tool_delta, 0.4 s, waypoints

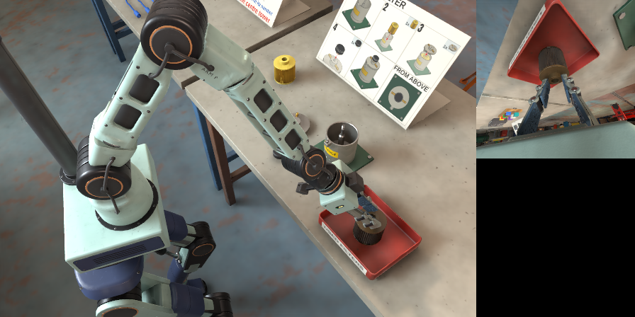R 223 895 476, 58 81 -2, 3 0 100, 31. Base. Camera 995, -8 80 59, 99 10 0

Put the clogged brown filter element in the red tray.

R499500499500500500521
